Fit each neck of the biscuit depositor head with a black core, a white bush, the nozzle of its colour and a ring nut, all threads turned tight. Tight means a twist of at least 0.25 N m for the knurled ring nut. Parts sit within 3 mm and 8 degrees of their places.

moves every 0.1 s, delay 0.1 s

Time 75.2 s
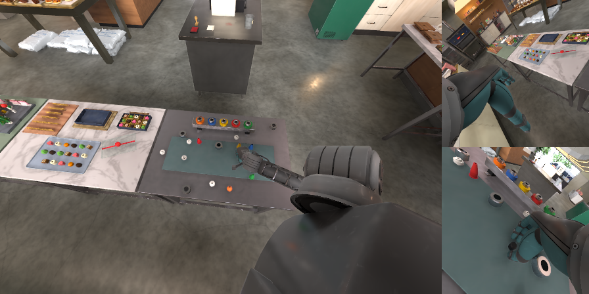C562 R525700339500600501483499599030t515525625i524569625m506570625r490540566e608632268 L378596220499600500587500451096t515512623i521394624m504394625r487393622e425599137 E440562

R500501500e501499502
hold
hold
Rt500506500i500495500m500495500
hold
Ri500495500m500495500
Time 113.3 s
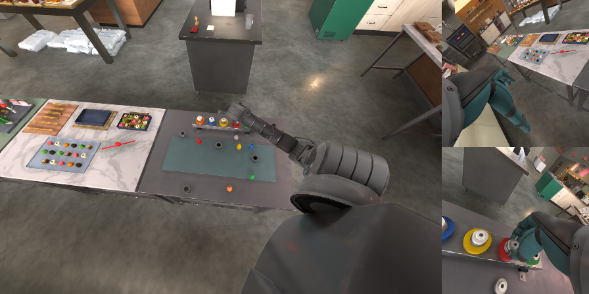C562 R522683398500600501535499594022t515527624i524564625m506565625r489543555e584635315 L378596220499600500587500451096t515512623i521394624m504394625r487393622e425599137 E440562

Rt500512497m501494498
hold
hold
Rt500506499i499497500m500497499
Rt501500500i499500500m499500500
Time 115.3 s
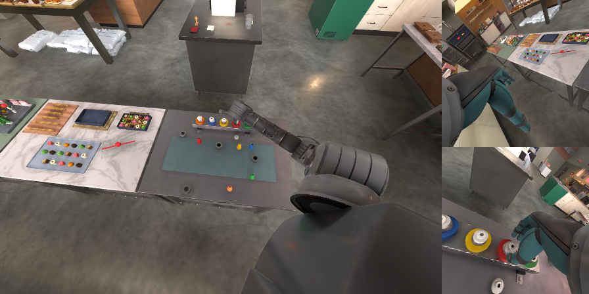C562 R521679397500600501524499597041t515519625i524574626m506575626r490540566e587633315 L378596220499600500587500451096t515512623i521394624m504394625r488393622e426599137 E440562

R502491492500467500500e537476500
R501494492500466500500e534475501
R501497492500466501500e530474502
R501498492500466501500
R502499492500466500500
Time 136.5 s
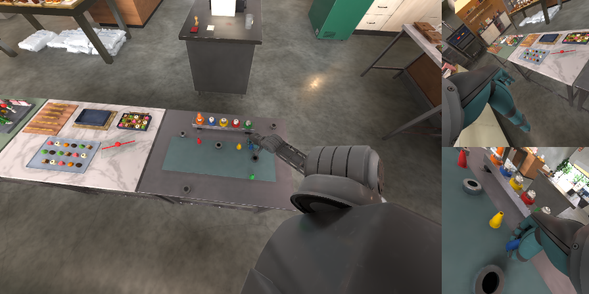C562 R544700361499600501456498590020t515526625i524560626m506561625r490540566e613628271 L378596220499600500587500451096t515512623i521394624m504394625r487393622e425599137 E440562

Rt501511498i499499499r500500497
R500498500t501509498i499497499m500497499
R499492501t501509498i499496499m500496499r500500497
R494486505i499495498m500495498r500500497
R485480511
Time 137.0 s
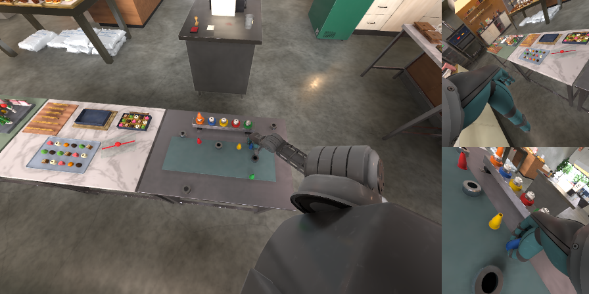C562 R544698361499600501457499590018t515528624i524562626m506561626r490540562e613628271 L378596220499600500587500451096t515512623i521394624m504394625r488393622e425599137 E440562

R474477518500499500500r500500497
R466477524
R461478527
R460479527500499500500t500509498r500501498
R460480527r500501498
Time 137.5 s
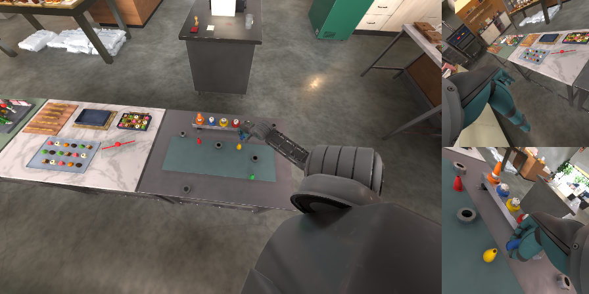C562 R528686372499600501456499590018t515528624i524561625m507561625r490541559e606633283 L378596220499600500587500451096t515512623i521394624m504394625r487393622e425599137 E440562

R459481527500499500500t500510498
R459482528m499495498r500501499
R459484528500499500500r500501499
R458487528i499495499m500494498e466500538
R457491529500499500500t501511497r500501499e463498536
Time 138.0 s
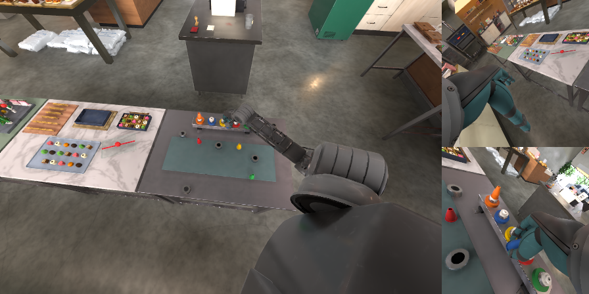C562 R506676387500600501454499589018t515528625i524561625m506561625r490542556e589638304 L378596220499600500587500451096t515512623i521394624m504394625r487393622e425599137 E440562

R459495528i499494499
R461498526501499500500t501512496
R468501521t501512497i499494498m499493497
R477504515
R485506509
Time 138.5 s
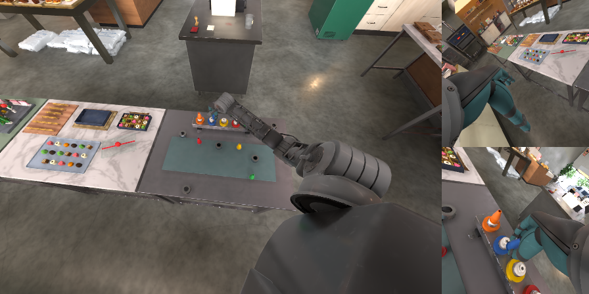C562 R486674401500600502453499589017t515529624i524561626m506561626r490543556e569636319 L378596220499600500587500451096t515512623i521394624m504394625r487393622e425599137 E440562

R492506504500499500500
R496503502
hold
hold
hold
R500503500
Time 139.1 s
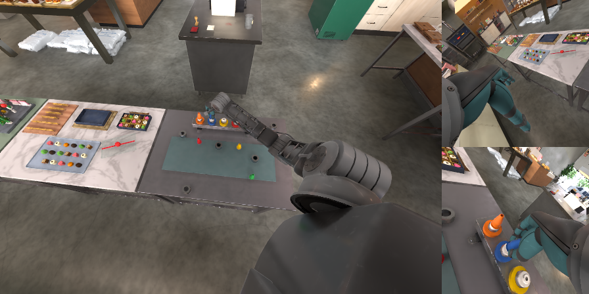C562 R483676402500600502453499588017t515528624i524561625m506560625r490543556e564636321 L378596220499600500587500451096t515512623i521394624m504394625r487393622e425599137 E440562

R500505501
R500507501
R500507500
R500506500
R501504500
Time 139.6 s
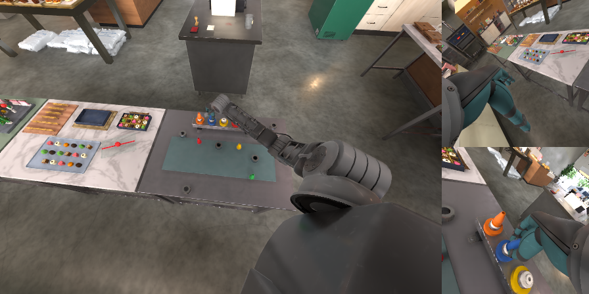C562 R483679403500600502453499588017t515528624i524561625m506560625r490543556e564636320 L378596220499600500587500451096t515512623i521394624m504394625r487393622e425599137 E440562

hold
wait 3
Rt500509498i500496499m500496498
Rt500503499i500499499m500499499
Rt500499500i500501500m500501500
Rt500497500i499503500m500503500
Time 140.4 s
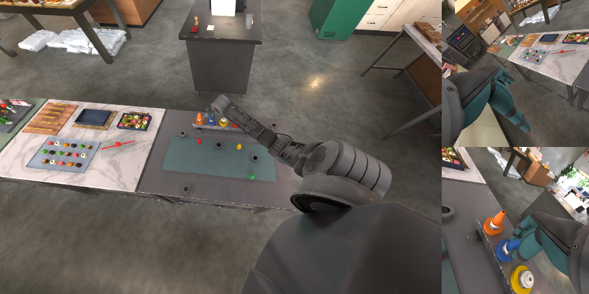C562 R483680403500600502453499588018t515528624i524561625m506560625r490543556e564636320 L378596220499600500587500451096t515512623i521394624m504394625r487393622e425599137 E440562

Rt500495500i500505500m500505500
Rt500490500i500513500m500514500r500498504
Rt500494500i500510500r500499505
Rt500497500m500507500r500499505
Rt500501500r500499506
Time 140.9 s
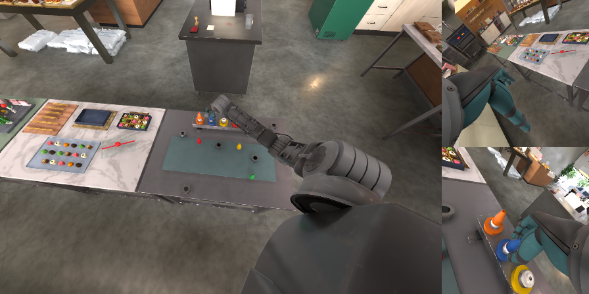C562 R483680403500600502453499588038t515519625i524572625m506572625r490542559e564636320 L378596220499600500587500451096t515512623i521394624m504394625r487393622e425599137 E440562

Rr500499505
Rr500499504
R499499500
R499498500
R500493500r500500501
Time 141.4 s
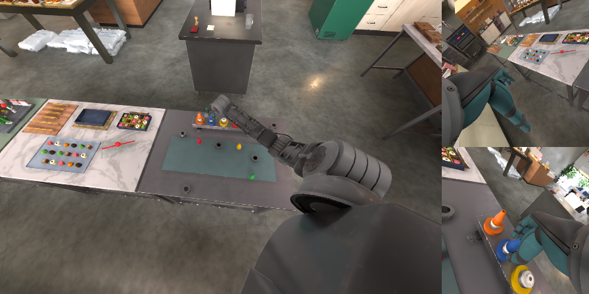C562 R483680403500600502453499588039t515520625i523573625m506574625r490540565e564636320 L378596220499600500587500451096t515512623i521394624m504394625r487393622e425599137 E440562

R501487500
R502477500
R504469497
R513471488
R523481479
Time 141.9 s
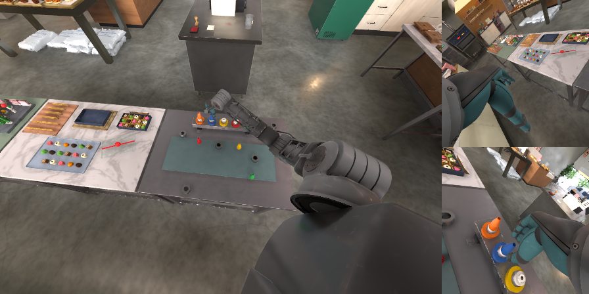C562 R484670402500600502453498588039t515520625i523573625m506574625r490540566e565635322 L378596220499600500587500451096t515512623i521394624m504394625r487393622e425599137 E440562

R530496471
R534508467
R535516466
R535519466
R534520467
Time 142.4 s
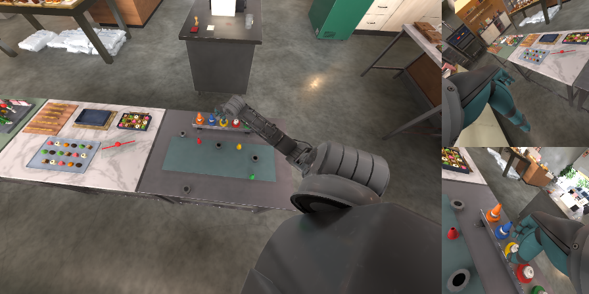C562 R500669387500600502452498588039t515520625i523573625m506574625r490540566e584637310 L378596220500600500587500451096t515512623i521394624m504394625r487393622e425599137 E440562

R534522468
R534523468
R533524468
R530526470
R527528474500499500500
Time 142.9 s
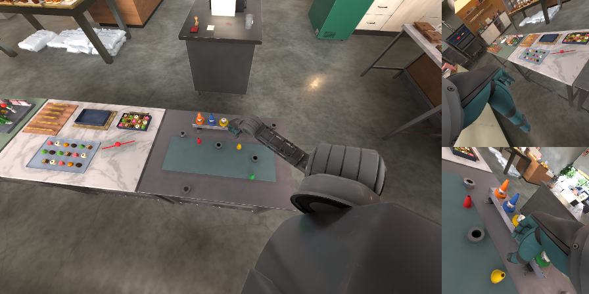C562 R518681369500600502452499588039t515520625i523573625m506574625r490540566e601636289 L378596220500600500587500451096t515512623i521394624m504394625r487393622e425599137 E440562

R518529482
R509529491
R501524497
R499519500
R500513500
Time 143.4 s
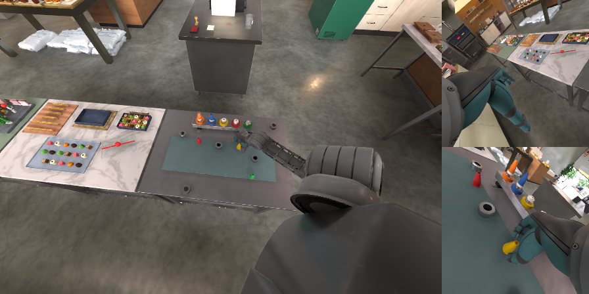C562 R526696361500600502451499587039t515520625i523573625m506574625r490540566e605635278 L378596220499600500587500451096t515512623i521394624m504394625r487393622e425599137 E440562

R500508500
R500503500
hold
hold
Rt500506500i500495500m501496500
hold
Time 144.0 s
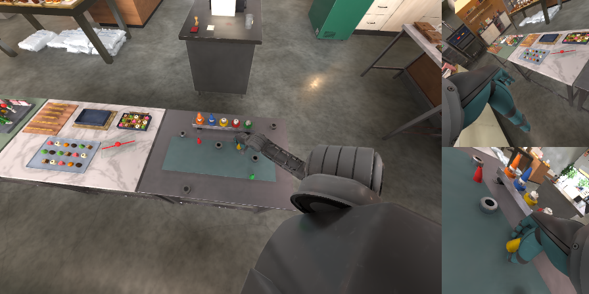C562 R526700361500600502451499587039t515520625i523573625m506574625r490540566e604635278 L378596220499600500587500451096t515512623i521394624m504394625r487393622e425599137 E440562

Ri500495500m500496500
Rt500505500i500495500m500496500
Rt500504500i500495500m500496500
Rt500505500i500495500m500496500
Rt500505500i500495500m500496500
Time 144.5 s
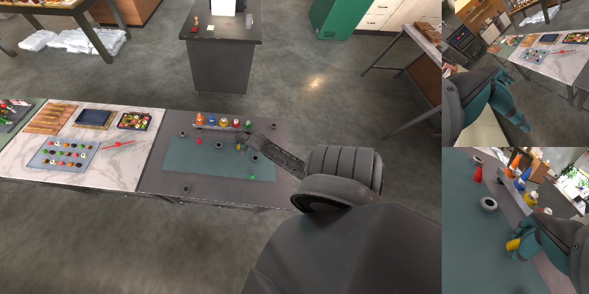C562 R526700361500600502451499587024t515528625i524566625m506567625r490540566e604635278 L378596220499600500587500451096t515512623i521394624m504394625r487393622e425599137 E440562

Rt500500499i500499500m500496500
Rt500499500m500496501
Rt501504499i500497499m499500500
Rt501510498i500495499m500499499r500500499
Rt501512498i499495499r500500497
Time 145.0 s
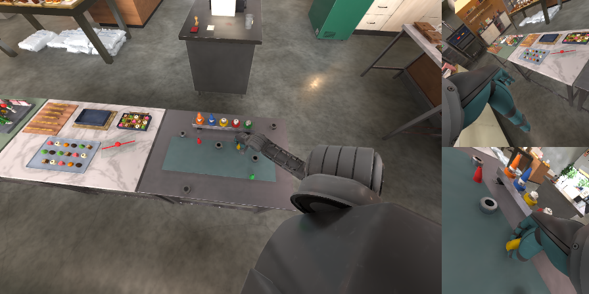C562 R526700361500600502451498587020t515528625i524563626m506563626r490540566e604635278 L378596220499600500587500451096t515512623i521394624m504394625r487393622e425599137 E440562

R500498500t501509498m500498499
R500493501t501509498i499494499m500497499r500500497
R497486506i499494498r500500497e503497509
R493479513m500496499
R487475522500501500500i499494498r500500497
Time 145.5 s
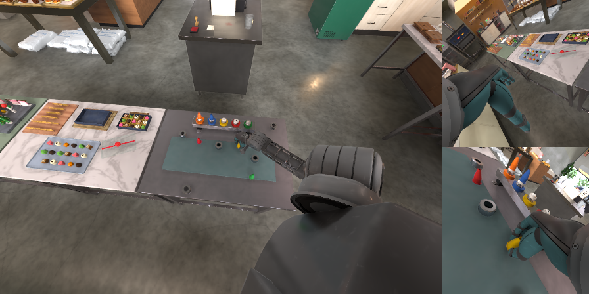C562 R526697362500600502451499587018t515531625i524563626m506564625r490541562e605635279 L378596220499600500587500451096t515512623i521394624m504394625r487393622e425599137 E440562

R482474530r500500497
R478474535t501510497m500496498
R477475538500501500500i499494498r500501497
R477477538
R477478538i499493498
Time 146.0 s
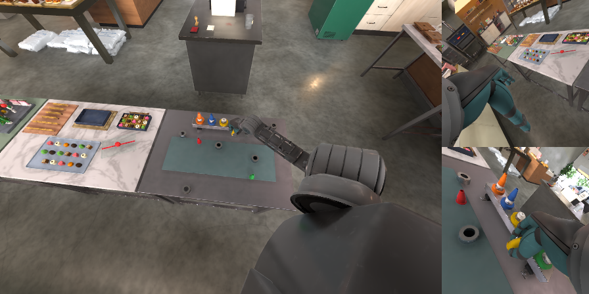C562 R516683378500600501453499588017t515531624i524563626m506564625r490541558e597637296 L378596220499600500587500451096t515512623i521394624m504394625r487393622e425599137 E440562

R478481536500501500500r500501499
R480487534t501511497
R483494527r500501499
R487500520
R492504513
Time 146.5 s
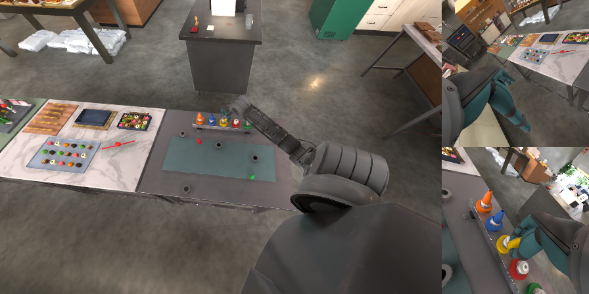C562 R505675396500600501454499589017t514531624i524563625m506564625r490542556e584636313 L378596220499600500587500451096t515512623i521394624m504394625r487393622e425599137 E440562

R496505507t502512497
R498503503m500495498
hold
Ri498493498
hold
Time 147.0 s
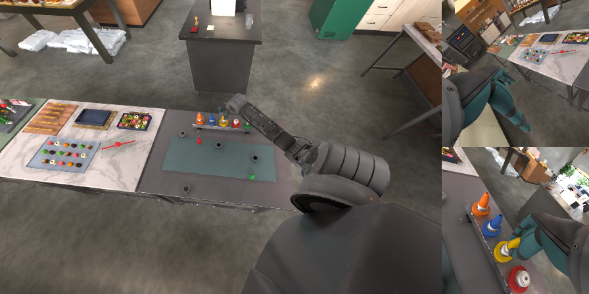C562 R502676400500600501454499589017t515531624i524563625m507564625r490543556e580635315 L378596220499600500587500451096t515512623i521394624m504394625r487393622e425599137 E440562

hold
R500503498
R500506497
R500508498
R500508500
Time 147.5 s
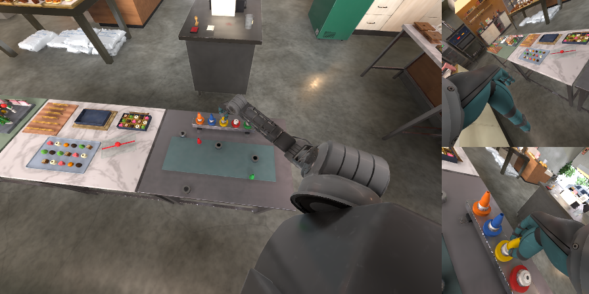C562 R502677400500600501454499589017t515531624i524563625m507564625r490543556e580636315 L378596220499600500587500451096t515512623i521394624m504394625r487393622e425599137 E440562

R500506500
R500504500
hold
hold
hold
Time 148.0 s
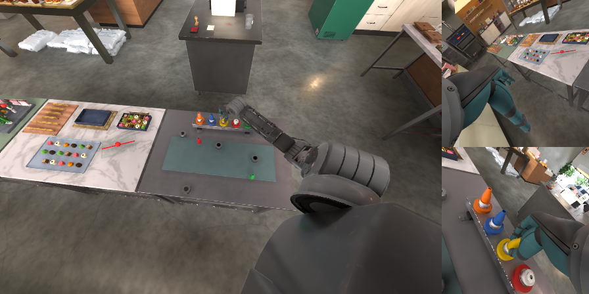C562 R502680400500600502454499589017t515531624i524563625m507564625r490543556e580636314 L378596220499600500587500451096t515512623i521394624m504394625r487393622e425599137 E440562

hold
Rt501506498i500496499m500498499
Rt500499500i500499500m500499500
Rt500498500i500502500m500502500
Rt500496500i499505500m500504500
Rt500490500i500511500m500511500r500499502
Rm500511501r500499505
Rt501494500i500506500m500505501r500499505
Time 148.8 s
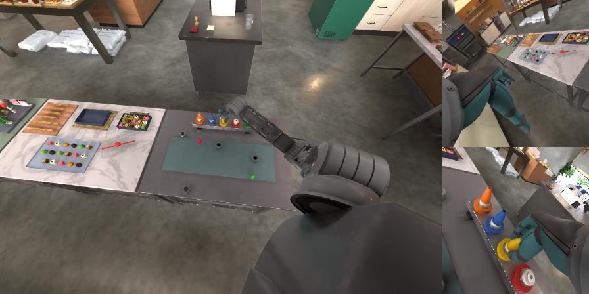C562 R502680400500600501454499589032t514524625i524570626m507571625r490542557e580636314 L378596220499600500587500451096t515512623i521394624m504394625r487393622e425599137 E440562

Ri500501500r500499506
Rr500499505
Rr500499505
R500499500
hold
